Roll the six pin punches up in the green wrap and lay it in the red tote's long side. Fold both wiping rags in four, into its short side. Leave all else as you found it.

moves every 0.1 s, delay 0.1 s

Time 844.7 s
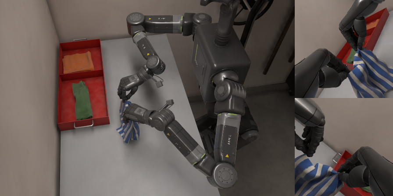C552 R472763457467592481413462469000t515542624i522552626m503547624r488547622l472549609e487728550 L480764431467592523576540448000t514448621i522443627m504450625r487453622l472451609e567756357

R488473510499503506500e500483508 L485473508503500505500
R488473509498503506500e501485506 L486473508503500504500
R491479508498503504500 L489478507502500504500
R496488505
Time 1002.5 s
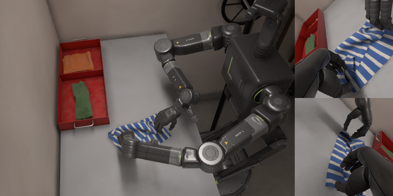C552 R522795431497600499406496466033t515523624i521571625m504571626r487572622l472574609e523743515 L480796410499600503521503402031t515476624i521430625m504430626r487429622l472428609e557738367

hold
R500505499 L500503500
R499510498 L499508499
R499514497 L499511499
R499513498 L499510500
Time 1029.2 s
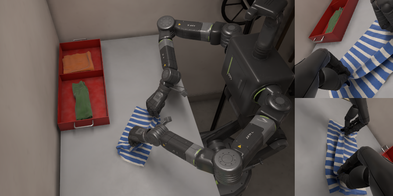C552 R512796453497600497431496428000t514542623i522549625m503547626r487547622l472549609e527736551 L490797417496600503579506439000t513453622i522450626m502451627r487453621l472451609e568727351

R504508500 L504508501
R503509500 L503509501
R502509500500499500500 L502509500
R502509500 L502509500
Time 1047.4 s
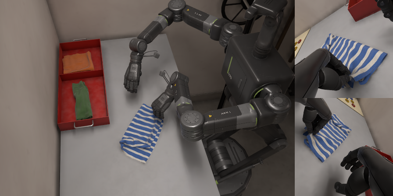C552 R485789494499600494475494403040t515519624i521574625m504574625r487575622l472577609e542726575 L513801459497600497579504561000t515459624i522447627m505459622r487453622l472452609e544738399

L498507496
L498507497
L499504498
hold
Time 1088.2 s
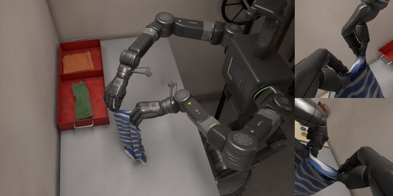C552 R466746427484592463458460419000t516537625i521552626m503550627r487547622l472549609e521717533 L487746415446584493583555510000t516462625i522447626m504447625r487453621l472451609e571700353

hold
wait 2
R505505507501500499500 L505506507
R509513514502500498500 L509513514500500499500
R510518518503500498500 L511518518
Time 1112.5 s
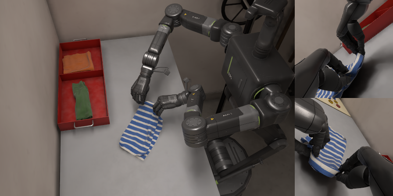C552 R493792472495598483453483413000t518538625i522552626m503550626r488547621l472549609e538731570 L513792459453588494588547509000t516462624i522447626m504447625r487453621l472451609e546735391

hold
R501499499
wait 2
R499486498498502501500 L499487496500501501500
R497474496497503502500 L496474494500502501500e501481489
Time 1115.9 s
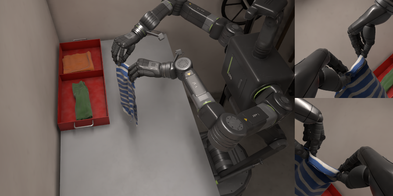C552 R468717470459581458438442447000t517538625i523552626m504551627r488547621l472549609e539712570 L483716451439578513576563484000t516462624i522447627m504447625r487453621l472451609e561694367

R483489513498505503500e501496500 L481490511500504501500
R483490513498505502500e501500501 L481490510500504501500e493497513
R484489512498505502500 L481489510500504501500e494497512
R483489512498505502500 L480489510501504501500e493498513
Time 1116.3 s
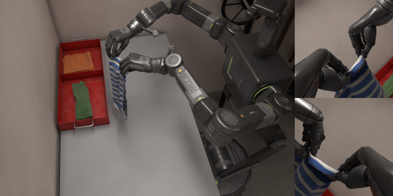C552 R461713476454579460436439453000t517538625i523552626m504551627r488547621l472549609e539711571 L475713456439577516575563480000t516461624i522447627m504447625r487453621l472451609e559693373

R483490512498505503500 L480490510501504501500
R484490511499505503500 L482490509500504501500
R491494507 L489494505500503501500
L496497501
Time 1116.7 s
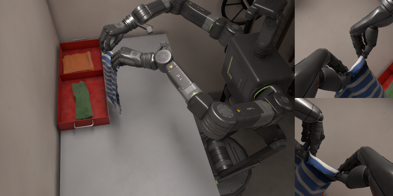C552 R454709481449577461435436459000t517538625i523552626m504551627r488547621l472549609e539711570 L467709461439577520573564476000t517461624i522447627m504447625r487453621l472451609e556693378

R501498500
hold
hold
hold
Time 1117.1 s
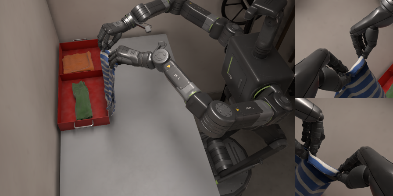C552 R453709482449577462435436459000t517538625i523552626m504551627r488547621l472549609e539711570 L466709461439577520573564476000t517461624i522447627m504447625r487453621l472451609e556693378

hold
L502499499
hold
hold
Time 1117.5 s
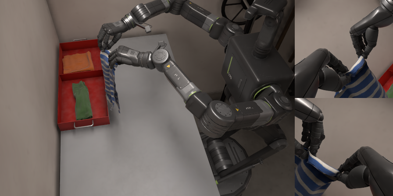C552 R453709482449577462435436459000t517538625i523552626m504551627r488547621l472549609e539711570 L466709461439577520573564476000t517461624i522447627m504447625r487453621l472451609e556693378

hold
hold
hold
hold
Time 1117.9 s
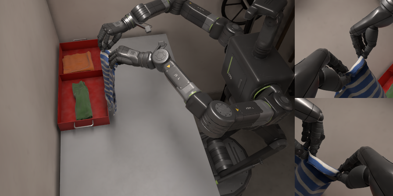C552 R453709482449577462435436459000t517538625i523552626m504551627r488547621l472549609e539711570 L466709461439577520573564476000t517461624i522447627m504447625r487453621l472451609e556693378

hold
hold
hold
hold
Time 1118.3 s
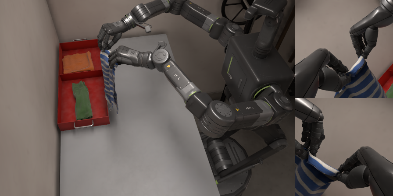C552 R453709482449577462435436459000t517538625i523552626m504551627r488547621l472549609e539711570 L466709461439577520573564476000t517461624i522447627m504447625r487453621l472451609e556693378

hold
hold
hold
hold
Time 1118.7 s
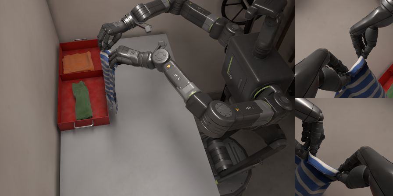C552 R453709482449577462435436459000t517538625i523552626m504551627r488547621l472549609e539711570 L466709461439577520573564476000t517461624i522447627m504447625r487453621l472451609e556693378

hold
hold
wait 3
Re496511498
R502498499e493522495 Le500501500
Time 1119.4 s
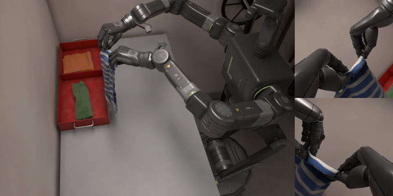C552 R453709482449577462435436459000t517538625i523552626m504551627r488547621l472549609e538713570 L466709461439577520573564476000t517461624i522447627m504447625r487453621l472451609e556693378

Re491527492
Re492528492
Re492527490
Re492529488
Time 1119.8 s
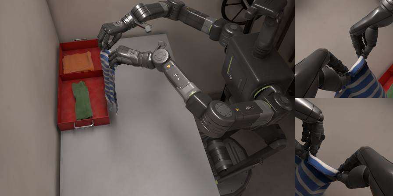C552 R453709482449577462435436459000t517538625i523552626m504551627r488547621l472549609e535724567 L466709461439577520573564476000t517461624i522447627m504447625r487453621l472451609e556694378

Re492528485
Re492529482
Re492529480
Re492529477
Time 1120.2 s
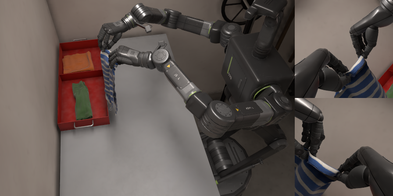C552 R454709482449577461435436459000t517538625i523552626m504551627r488547621l472549609e531735560 L466709461439577520573564476000t517461624i522447627m504447625r487453621l472451609e556693378

Re493528475
Re493527470
Rt504544475e494525469
Re495524466
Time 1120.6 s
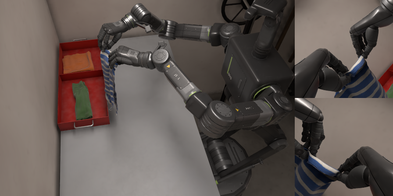C552 R454709482449577461435436459000t517538625i523553626m504551627r488547621l472549609e528746549 L466709461439577520573564476000t517462624i522447627m504447625r487453621l472451609e556693378

Re496521464
Re497519462
R501499499e498513469
R501499499500501500500e499507483
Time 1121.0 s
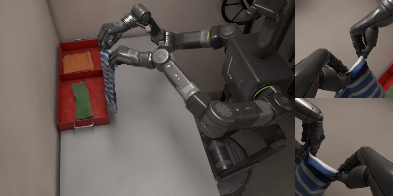C552 R454709482449577461435436459000t517538625i523553626m504551627r488547621l472549609e527753535 L466709461439577520573564476000t517462624i522447627m504447625r487453621l472451609e556693378

hold
hold
hold
hold
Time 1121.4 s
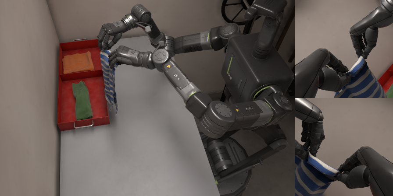C552 R453709482448577462435436460000t517538625i523553626m504551627r488547621l472549609e527754534 L466709461439577520573564476000t517462624i522447627m504447625r487453621l472451609e556693378

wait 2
B506496492
B515489477
B525481460
B533474447
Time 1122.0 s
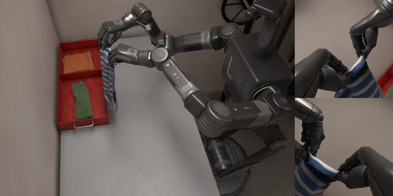C552 R452708489446576464433436462000t517538625i523553626m504551627r488547621l472549609e525754542 L464708468439576523571565473000t517461624i522447627m504447625r487453621l472451609e545693384

B540468436
B544464429
B545464428
B543465430
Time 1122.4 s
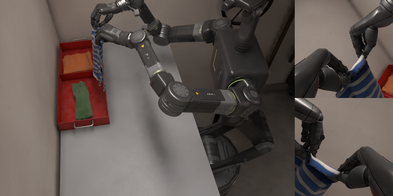C552 R438709532441577474427436476000t517538625i523552626m504551628r488547621l472549609e522754569 L446709509445577534566564460000t517461624i522447627m504447625r487453621l472451609e511693411

B539468436
B532474447
B524481462
B514490478
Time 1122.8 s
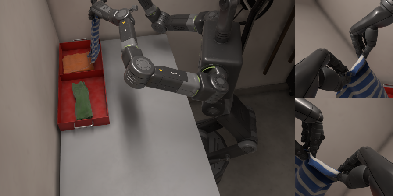C552 R435709572438577485424436489000t516538625i523552626m504552628r488547621l472549609e524754592 L439709548452577542557564449000t517461624i522447627m504447625r487453621l472451609e488693437

hold
hold
hold
R500500502500500500500
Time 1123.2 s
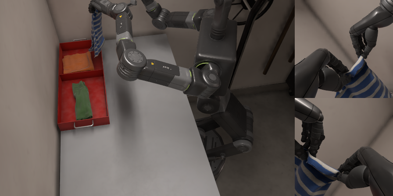C552 R436708576437576487424436490000t516538625i523552626m504552628r488547621l472549609e524753593 L439708551453576544556565448000t517461624i522447627m504447625r487453621l472451609e486693439

hold
hold
hold
hold
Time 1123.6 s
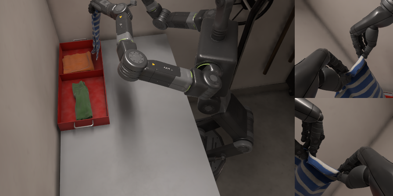C552 R435709577437577486424436490000t516538625i523552626m504552628r488547621l472549609e524754594 L438709553453577544556564448000t517461624i522447627m504447625r487453621l472451609e486693440

hold
hold
L501499499
hold
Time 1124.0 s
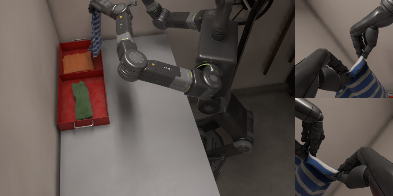C552 R436709577437577486424436490000t516538625i523552626m504552628r488547621l472549609e524754594 L439709552453576544556564448000t517461624i522447627m504447625r487453621l472451609e486693440

hold
hold
hold
hold
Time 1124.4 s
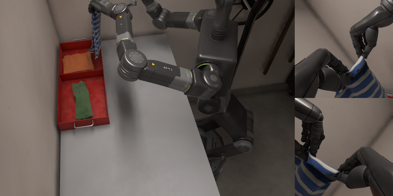C552 R435709577437577486424436490000t516538625i523552626m504552628r488547621l472549609e524754594 L439709553453577544556564448000t517461624i522447627m504447625r487453621l472451609e486693440

hold
hold
hold
hold
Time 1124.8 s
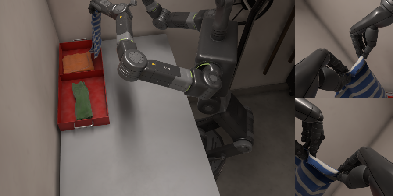C552 R436709577437577486424436490000t516538625i523552626m504552628r488547621l472549609e524754594 L439709553453577544556564448000t517461624i522447627m504447625r487453621l472451609e486693440

hold
hold
hold
hold
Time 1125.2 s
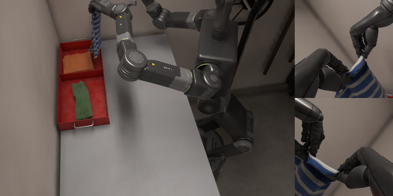C552 R436709577437577486424436490000t516538625i523552626m504552628r488547621l472549609e524754594 L439709552453577544556564448000t517461624i522447627m504447625r487453621l472451609e486693440

hold
hold
hold
hold
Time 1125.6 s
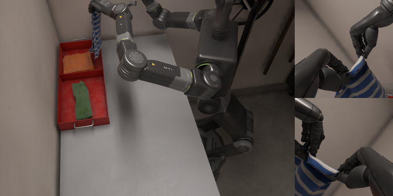C552 R436709577437577486424436490000t516538625i523552626m504552628r488547621l472549609e524754594 L439709552453577544556564448000t517461624i522447627m504447625r487453621l472451609e486693440

hold
R497500500 L499500501500498500500
R493501502 L497501503500497500500
R491502503 L496502504500496500500
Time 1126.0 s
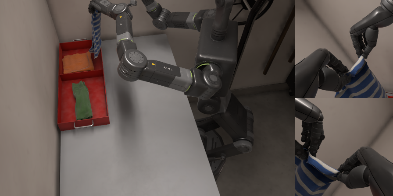C552 R435709577437577486424436490000t516538625i523552626m504552628r488547621l472549609e524753594 L438709553452577543557564449000t517461624i522447627m504447625r487453621l472451609e486694441

R491501503 L495501504500496500500
R491501503 L496501504500496500500
R491501503 L496501504500495500500
R491502503 L496502503500495500500
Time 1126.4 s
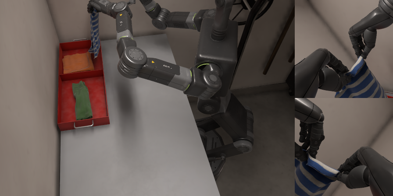C552 R430710579437577486424436490000t516538625i523552626m504552628r488547621l472549609e523752593 L436710555450577540560564452000t517461624i522447627m504447625r487453621l472451609e486694446

R491503503 L497503503500496501500
R493505502 L496506502500496501500
R494508501 L497509503500497500500
R496511501 L498511501500498500500
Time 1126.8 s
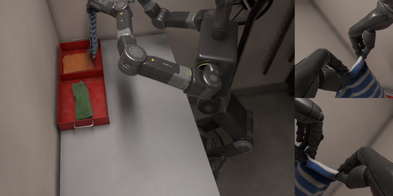C552 R427712581437577486424436490000t516538625i523552626m504552628r488547621l472549609e523753592 L434713557447577537563564456000t517461624i522446627m504447625r487453621l472451609e485696450

R498514500 L499513500500498500500
R499514499 L501515499
R499515499 L501515499e498506502
R499514499 L501514498500499500500
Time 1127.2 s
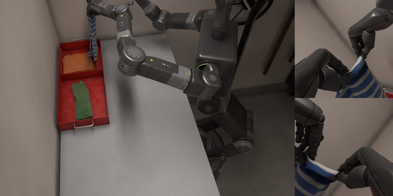C552 R426718581437577486424436490000t516538625i523552626m504552628r488547621l472549609e524757592 L433719558447577536564564457000t517461624i522446627m504447625r487453621l472451609e484699451

R500514499 L501514499
R500514499 L501515499500499500500
R499514499 L500513499
R500508499 L501508499
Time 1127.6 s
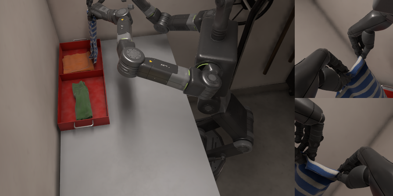C552 R425725581437577486424436490000t516538625i523552626m504552628r488547621l472549609e526761592 L433725558446577535564564458000t517461624i522446627m504447625r487453621l472451609e483702451

hold
hold
R501499499 L501498498
hold
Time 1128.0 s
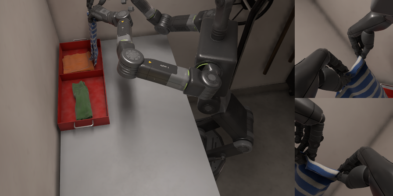C552 R425726581437577486424436490000t516538625i523552626m504552628r488547621l472549609e527761592 L433726558446577535564564458000t517461624i522446627m504447625r487453621l472451609e483703451

hold
hold
hold
hold
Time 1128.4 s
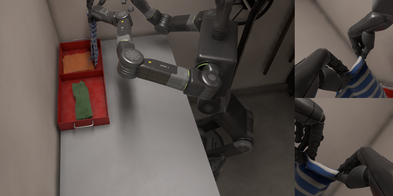C552 R425727581437577486424436490000t516538625i523552626m504552628r488547621l472549609e527761592 L433727558446577535564564458000t517461624i522446627m504447625r487453621l472451609e483703451

hold
hold
hold
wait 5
R502504499 L503504498
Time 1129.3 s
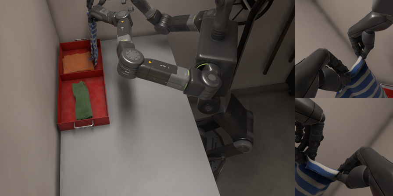C552 R425726581437577486424436490000t516538625i523552626m504552628r488547621l472549609e527761592 L433727558446577535564564458000t517461624i522446627m504447625r487453621l472451609e483703451

R503510499 L504510498
R504513499 L504514499
R503513500 L503514499e498508502
R501512499 L502512499e499505500
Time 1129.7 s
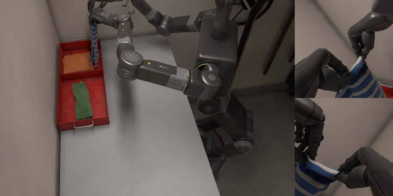C552 R426731581437577486424436490000t516538625i523552626m504552628r488547621l472549609e529765592 L434732558446577535564564458000t517461624i522446627m504447625r487453621l472451609e483706451

R499511498 L499511498e499505500
R496510498 L496510497
R494508498 L493509496500501500500
R494508498 L493508496
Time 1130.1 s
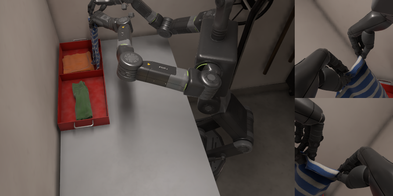C552 R424736581437577486424436490000t516538625i523552626m504552628r488547621l472549609e530767591 L432736558446577535564564458000t517461624i522446627m504447625r487453621l472451609e482708451

R494508498 L493508497501502500500
R494508498 L493507497
R494507498 L492507497500501500500
R492507497 L491506497500501501500
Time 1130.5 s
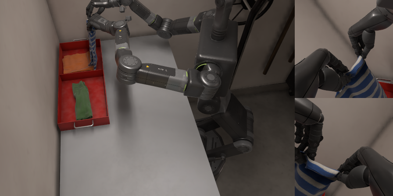C552 R421740581437577486424436490000t516538625i523552626m504552628r488547621l472549609e530768590 L428740557447577536564564457000t517461624i522446627m504447625r487453621l472451609e481711451

R489505497 L489505496500502501500
R486503497500501501500 L485503495
R485501496 L482501495501502500500e500501499
R484500496 L482500495
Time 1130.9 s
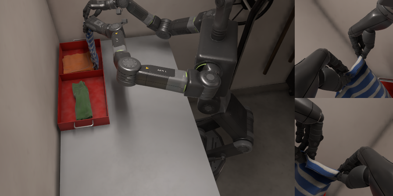C552 R416742580437576487424435491000t516538625i523552626m504552628r488547621l472549609e527767588 L422742557448576538562564455000t517461624i522446627m504447625r487453621l472451609e481713450

R484499497500500501500 L482499495501502501500
R484500497 L482500495
R484500496 L481500495500502501500
R483501496500500501500 L481500495
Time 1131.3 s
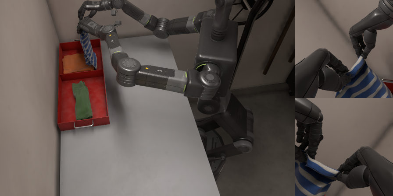C552 R409743579436576486425435491000t516538625i523552626m504552628r488547621l472549609e523763585 L414743556448576539561565454000t517461624i522446627m504447625r487453621l472451609e481714451

R484500496 L482500495500502501500
R484500496 L483500496501502501500
R484499497 L482500495501502501500
R484500497500500501500 L482500495
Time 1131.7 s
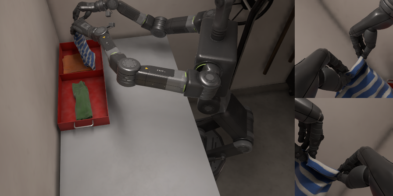C552 R401743578436575486425435491000t516538625i523552626m504552628r488547621l472549609e519758582 L407743554448575541559566453000t517461624i522446627m504447625r487453621l472451609e481716452

R484501496 L482500495500502501500
R485500497 L482500496
R485500497500501501500 L482501496501502500500
R484500496 L482501495501502500500
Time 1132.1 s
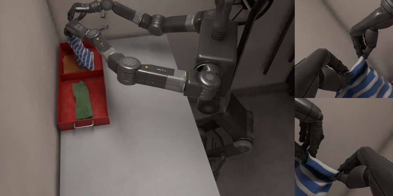C552 R395744578435575486426434491000t516538625i523552626m504552628r488547621l472549609e515753579 L399744554449575543557566452000t517461624i522446627m504447625r487453621l472451609e481717456

R485501496501500501500 L483500495
R491499497 L490498497
L498497498500500501500
hold
